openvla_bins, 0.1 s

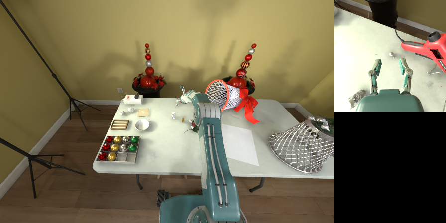R 106 -98 1022, -31 5 95, 90 -30 31, 40. Base. Head 0 45. Camera 746, 0 -71 -71

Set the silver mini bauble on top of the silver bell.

128 129 129 128 128 128 145 128 128 128 128 128
